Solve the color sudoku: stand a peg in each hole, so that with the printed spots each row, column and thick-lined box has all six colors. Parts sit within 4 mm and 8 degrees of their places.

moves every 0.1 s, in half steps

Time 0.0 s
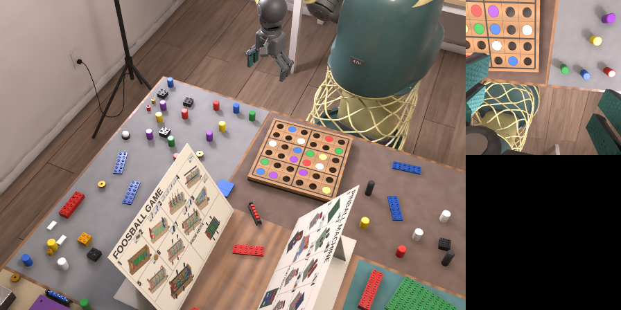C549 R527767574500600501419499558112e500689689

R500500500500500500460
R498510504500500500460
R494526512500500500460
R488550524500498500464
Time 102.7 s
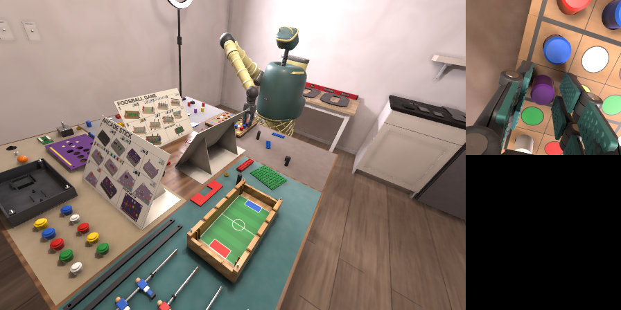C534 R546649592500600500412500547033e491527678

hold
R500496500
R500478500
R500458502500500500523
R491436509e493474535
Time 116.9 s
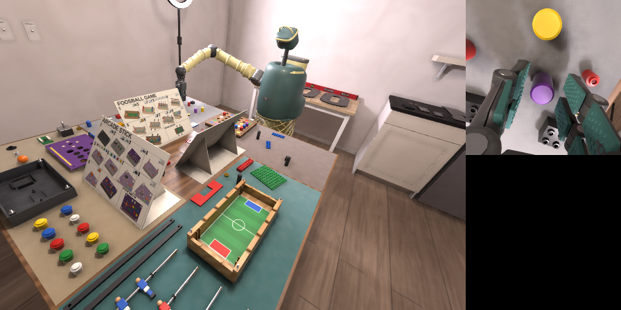C534 R401652685500600500412500547042e454560788

hold
R500500500500500500475
hold
hold
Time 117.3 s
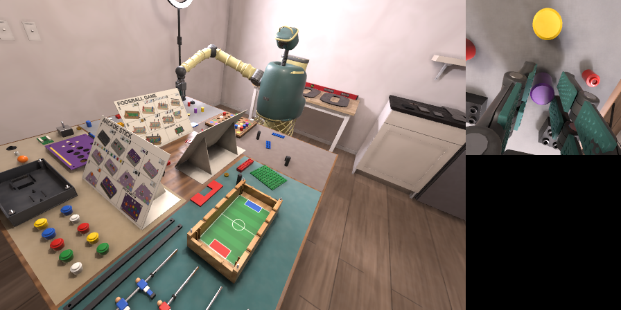C534 R401652685500600500412500547022e454560788

hold
R502494500
R502476500500500500494
R502456500e505492505
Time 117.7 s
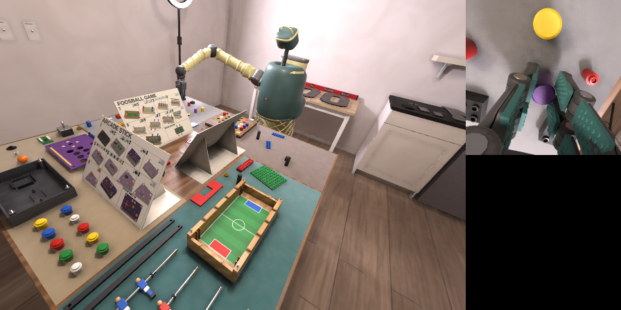C534 R401650686500600500412500547022e455559788

R507432495e507486509
R517418492e511476507
R542420482e513470504
R567436472e510472501
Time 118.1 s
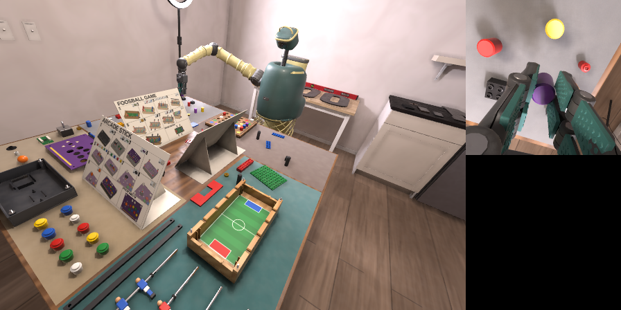C534 R405634684500600499412500547022e457555791

R586458464e509472495
R595476458e506474487
R601490456e504478483
R603496455e503478477
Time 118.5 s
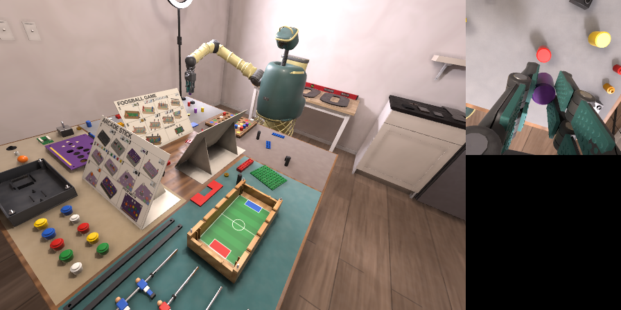C534 R425628675499600500412499547022e459549789

R603500455e502476473
R603500455500500498500e502474467
R603500455e503472463
R603500455e504472457
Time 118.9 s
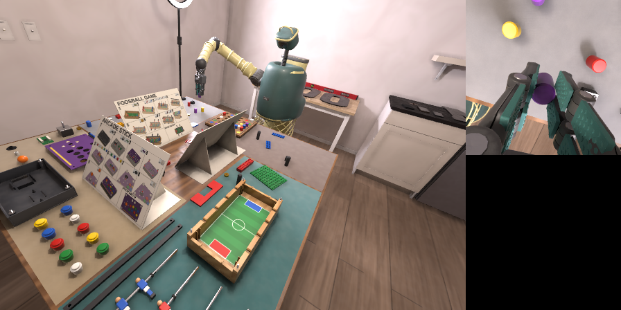C534 R447628665499600500412499548022e460543782

R603500455e504470453
R603502455e505468449
R603500455e506468443
R603500455e508468440
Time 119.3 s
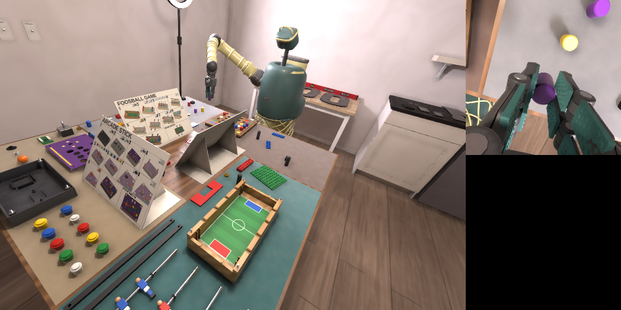C534 R470628656499600500412499548022e461535770

R605500455e511464434
R603504455e514466429
R603508455e515468423
R599516458e515472421
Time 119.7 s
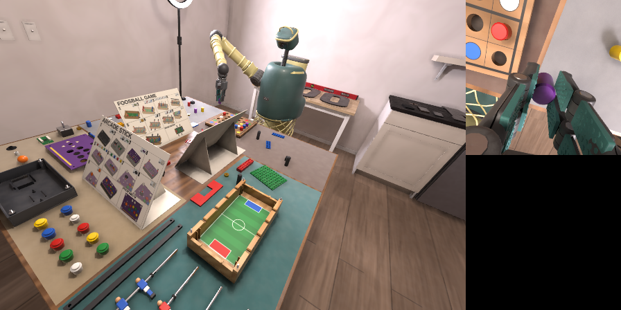C534 R492628646499600501412499548022e464527754

R584524464e512482426
R565534473
R540534482
R519528491
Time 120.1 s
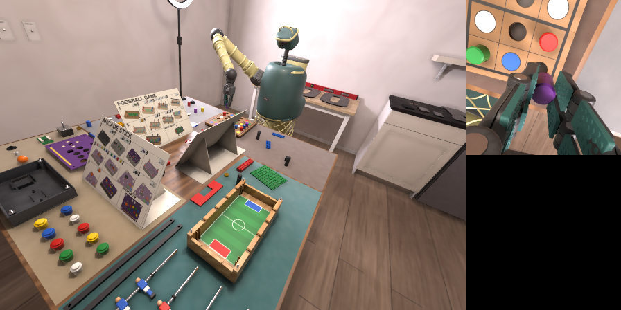C534 R506635640499600500412499548022e467524740

R506514497500500498500
hold
hold
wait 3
R500502500
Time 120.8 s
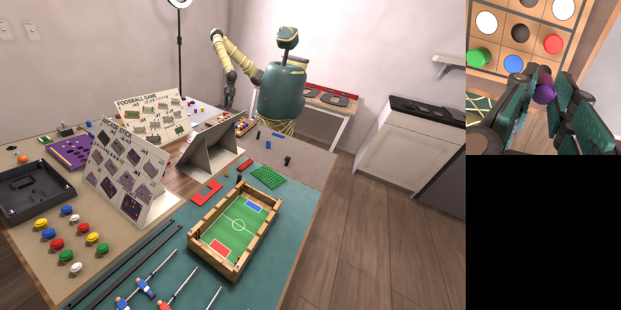C534 R507637640500600500412500548022e466524739

hold
hold
hold
R502512500
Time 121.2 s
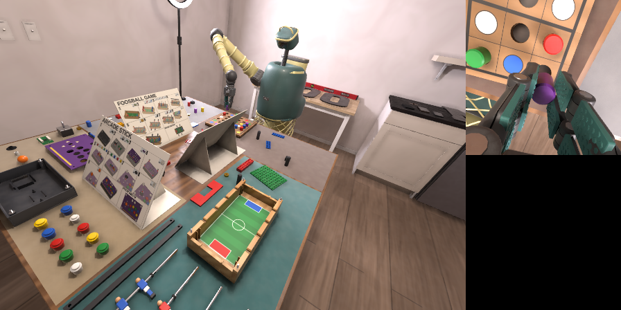C534 R507637640500600500412500548022e466524739

R502526500
R500530500e492516489
R500528500
R502524502
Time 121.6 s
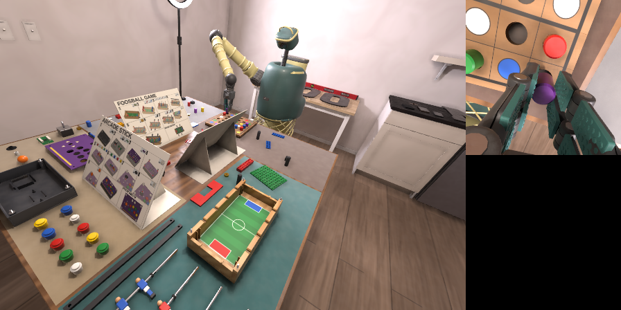C534 R507644640500600500412500548022e465527736

R502520500
R502516500
R500514500
R500514500
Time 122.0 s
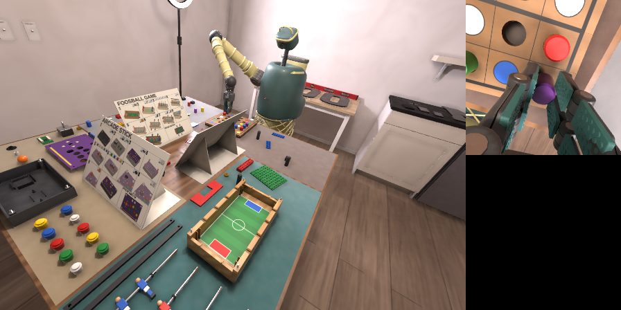C534 R507647640500600500412500547022e465528734

R500512500
R500508500
hold
hold
R500502500500500500511
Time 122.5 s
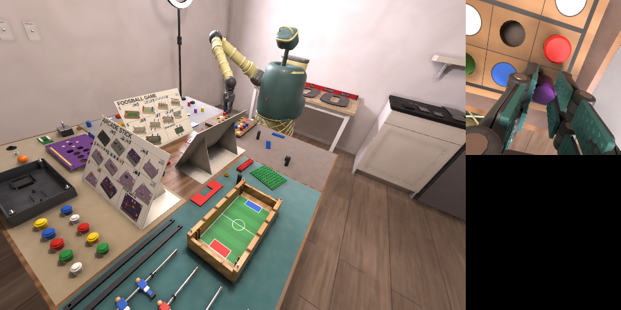C534 R507649640500600500412500548022e465528734

hold
hold
hold
R502486500e499500506
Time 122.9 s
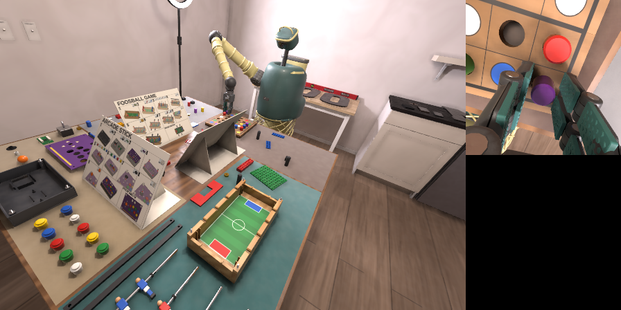C534 R507649640500600500412500548033e464528734

R502468500e500494516
R494446503500500500523e504486532
R482428504e507482548
R460428514e503490562
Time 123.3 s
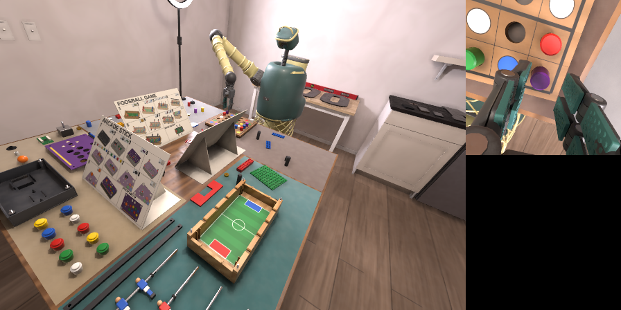C534 R505638641500600500412500548049e465526741

R433442524e494504574
R411462531e487518579
R402480534e484526573
R396492535e485530567
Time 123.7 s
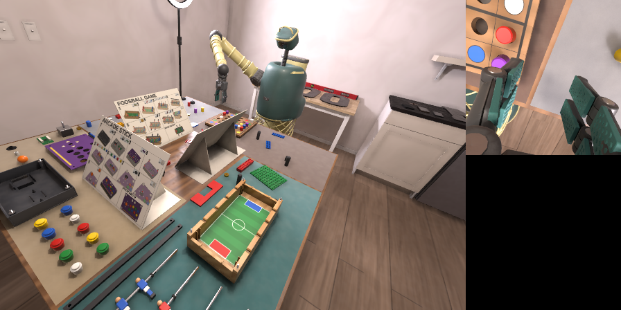C534 R487629647501600500412501548056e463529757

R396498535e486532560
R396500537e488534556
R396502537e489532552
R398502534e490532546
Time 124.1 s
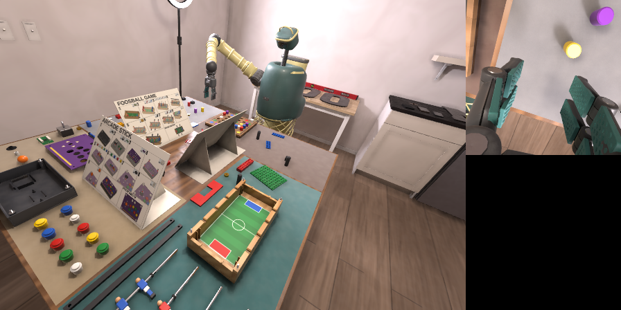C534 R464628655501600500412501547056e460537771

R398502534e492530542
R396504537e493528537
R396504537e494528531
R398510534e493528525
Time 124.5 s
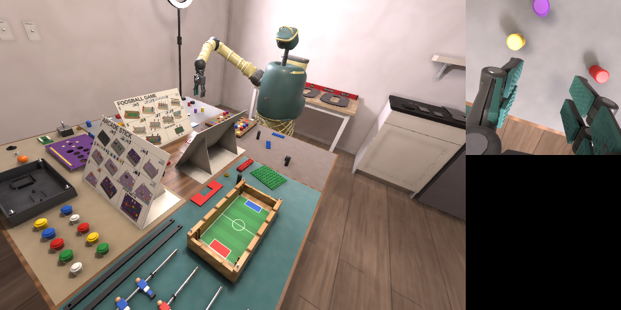C534 R442628663501600500412501547056e458544779

R400520534e493526519
R411532531e491524511
R432544522e490524503
R458546514e490522499
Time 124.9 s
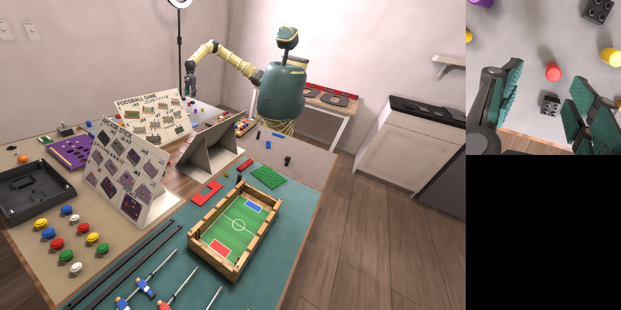C534 R423635670501600500412501547056e456550782

R481538507e494514499
R496524501e496508499
hold
hold
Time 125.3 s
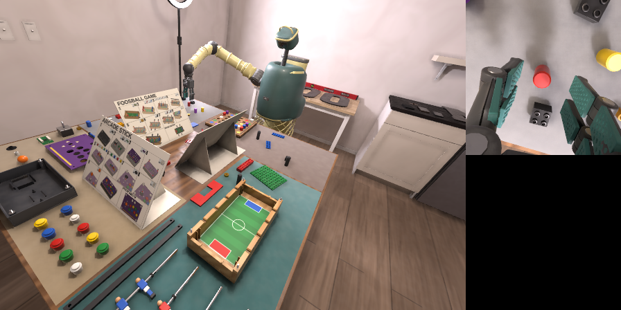C534 R420641670501600500412501548056e455552781

hold
hold
R502510500500500502486
R502522502
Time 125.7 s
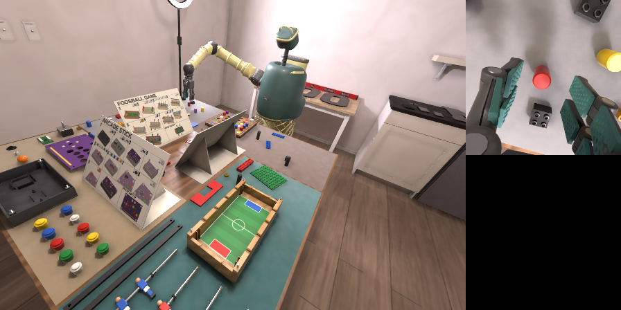C534 R421642671500600500412500547051e455552781

R504532501
R502536502
R502532500
R502526500
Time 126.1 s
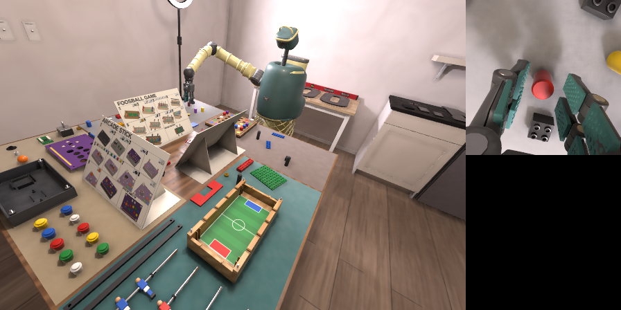C534 R421650671500600500412500547042e454554780

R502518500
R500510500
R500504500
hold
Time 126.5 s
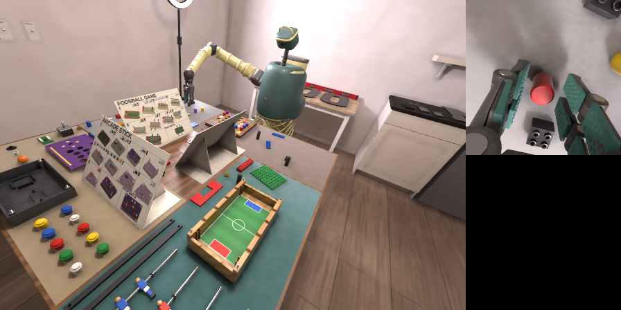C534 R421652671500600500412500547042e454554779

R502498500498500500475
hold
hold
hold
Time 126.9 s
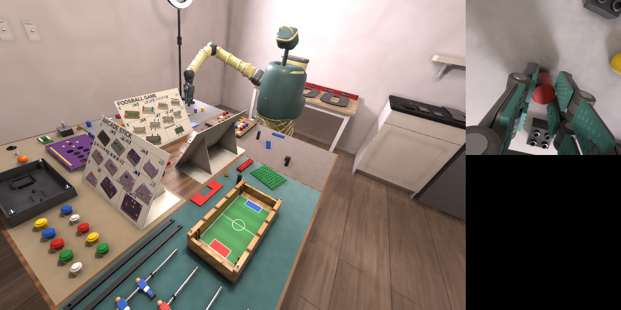C534 R421652671500600499412500547022e454554780

R502496498
R502478500e503498504
R502456500500500500494e505494509
R508432497e509482509
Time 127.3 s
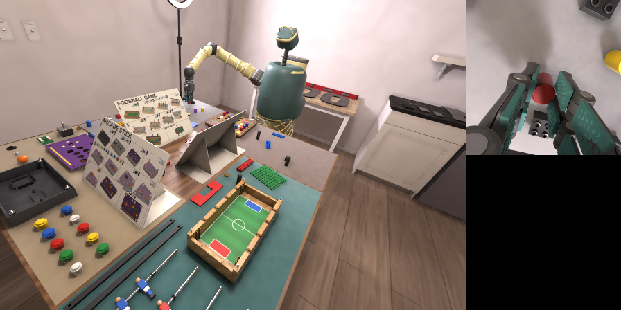C534 R421645671500600499412500548022e455554781

R515418490e513470504
R537422475e513464490
R559438461502500500500e509466477
R578460449e507464465
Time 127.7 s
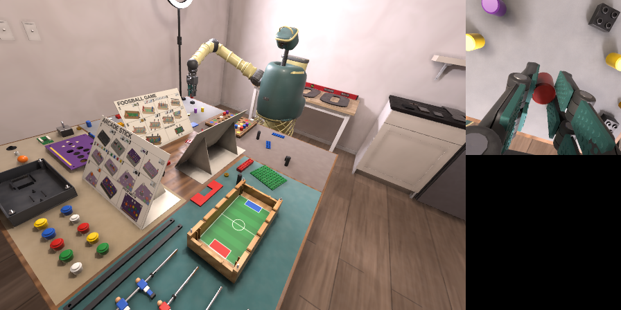C534 R431630664499600500412499548022e457547780

R587476443e506464455
R591490441e505468449
R592496439e504470445
R592500439e506472441
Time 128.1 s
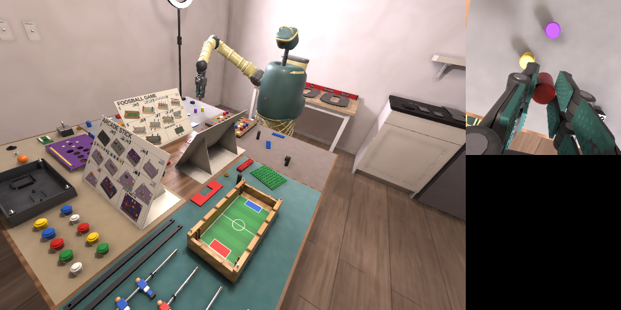C534 R450628651499600500412499548022e459539769

R593500441e507472436
R592500439e509472434
R592500439e512472430
R592500439e514474427
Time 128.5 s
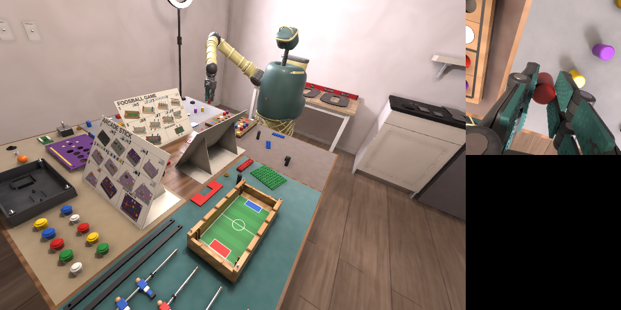C534 R471628638499600500412499548022e461532753

R593500441e516476425
R592502439e519476423
R590504439e523478420
R590508439e525482418
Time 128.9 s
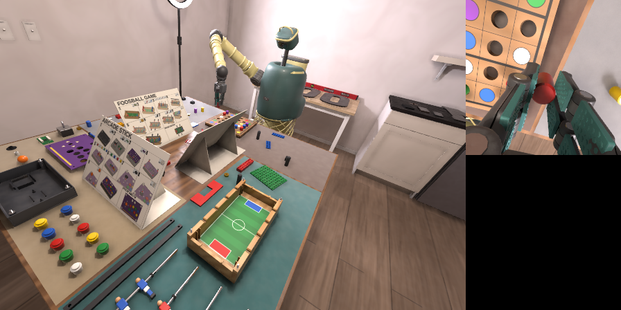C534 R490629625499600500412499548022e465526736

R587514443e525486418
R574524451e520496427
R557532462
R533534477
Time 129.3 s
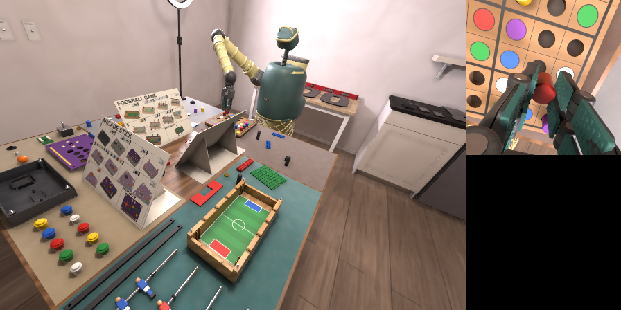C534 R505635615499600500412499548022e471524719

R515526490
R504514497
hold
hold
hold
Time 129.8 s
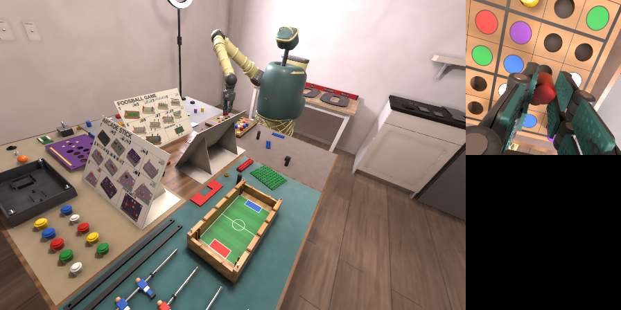C534 R506637614499600500412499548022e471525716

R500512500
R500524500
R500528500e493516491
R500526500
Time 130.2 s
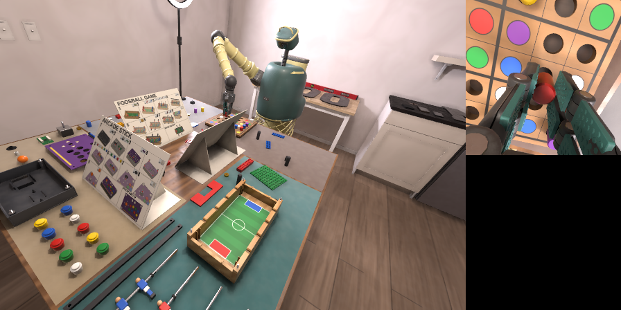C534 R506641614499600500412499548022e470527714

R500522500
R502518500
R502516500
R500516500
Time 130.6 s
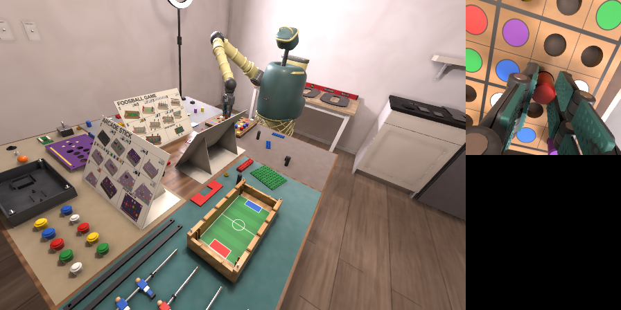C534 R506646615499600500412499548022e470529713

R500516500
R500512500
R500506500
hold
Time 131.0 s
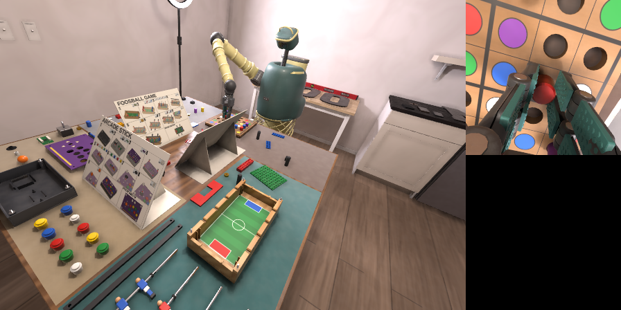C534 R506649615499600500412499548022e470529711

hold
R500500500500500500511
hold
hold
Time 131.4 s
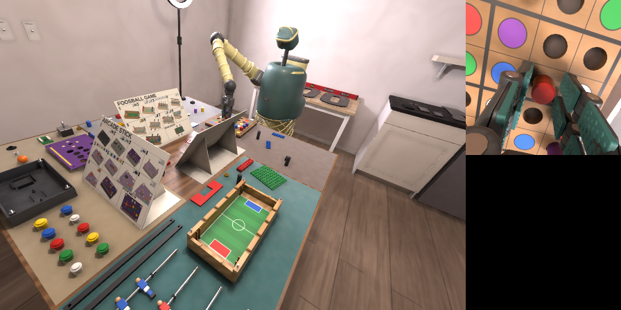C534 R506649615499600500412500548033e470529711

hold
R502490500
R502470500e498494512
R496448503500500500523
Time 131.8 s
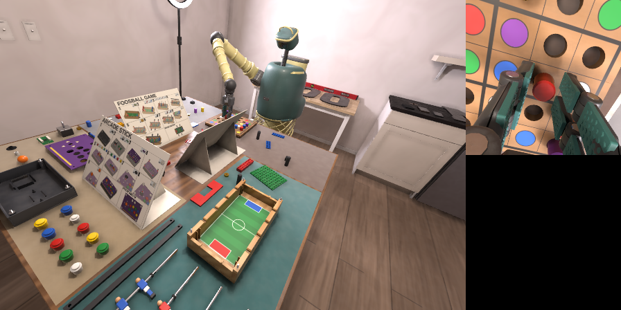C534 R506646615499600500412499548033e469529713

R485432508
R469430521
R446440534e484496571
R430460546e475510580
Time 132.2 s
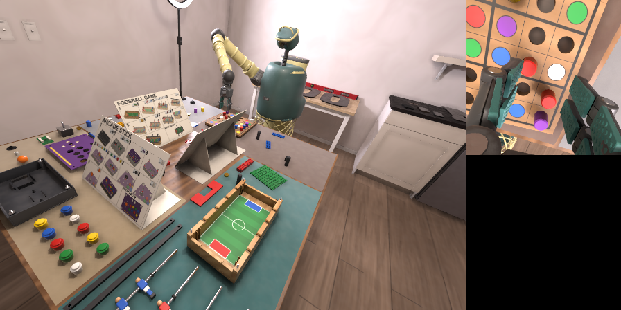C534 R499631619499600499412500548056e468525725

R419478554e475514580
R415488556502500500500e477516578
R415494554e478522576
R413502557e480526572
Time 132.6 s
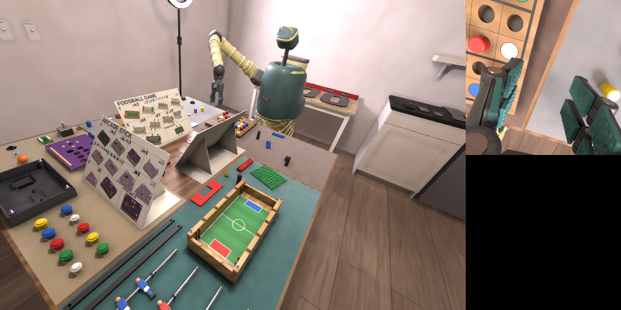C534 R481628631500600500412500547056e463529743

R411506555e481526569
R413510555e483528565
R419520554e484532559
R430534546
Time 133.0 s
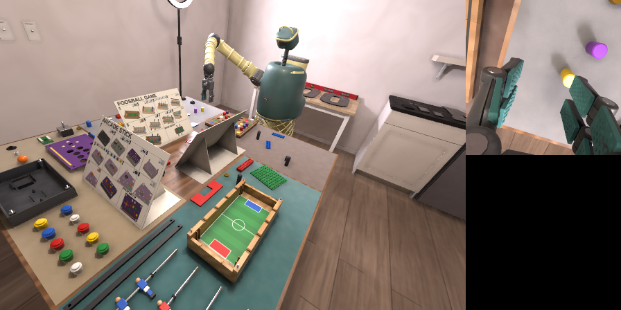C534 R462631643500600500412501547056e459536758

R446544534
R469542521
R487532508
R496520503
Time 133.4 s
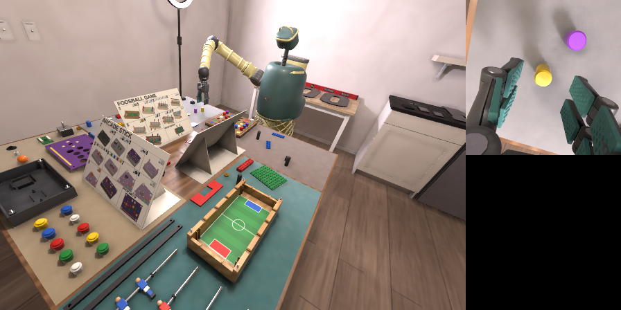C534 R454639649500600500412500547056e457540762

R500508500
hold
hold
hold
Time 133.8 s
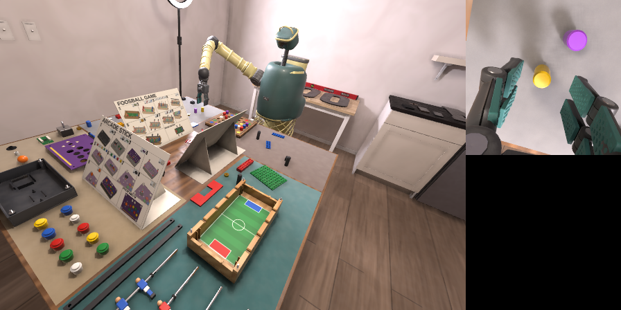C534 R453640649500600500412500548056e457540761

R502512500500500500486e496510501
R504524501e492518499
R502532502e493514495
R502534502
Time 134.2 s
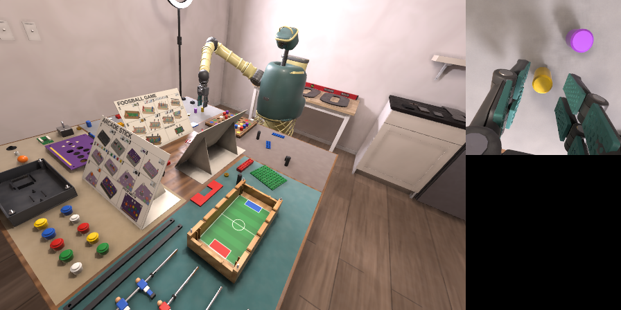C534 R454646649500600500412500547042e456543761

R504534499
R502528500
R500518500
R500510500
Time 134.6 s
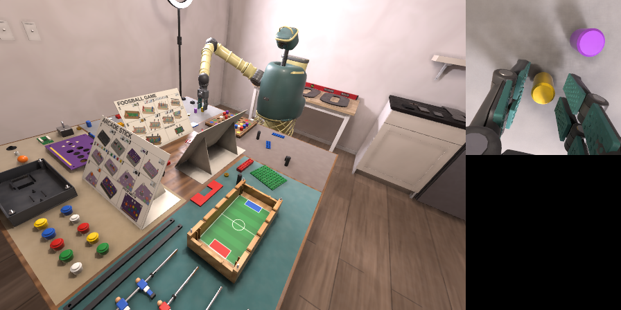C534 R454651649500600500412500547042e455544759

hold
hold
R502500500500500500475
hold
hold
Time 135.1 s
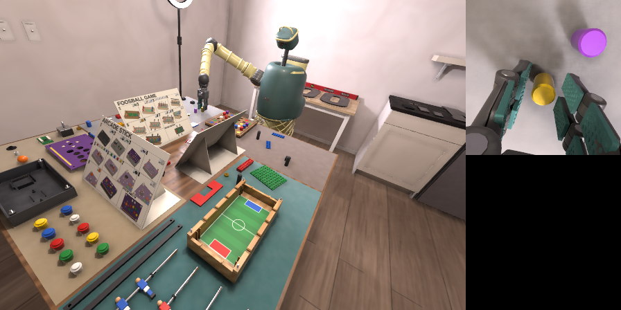C534 R454652649500600500412500548030e455544759

hold
hold
hold
R500496500500500500494
R500480500
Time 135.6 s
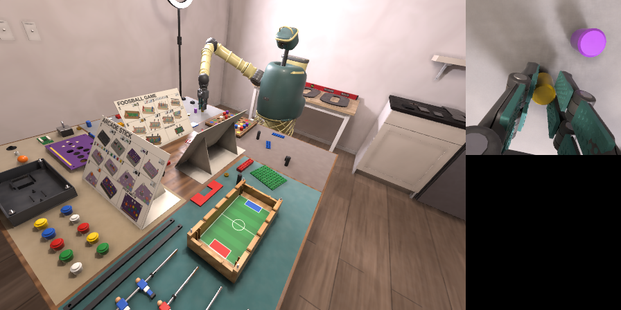C534 R454651649500600500412500547022e455544759

R502458500e506490513
R506432499e510482517
R516418496e514472514
R539424487e516466502
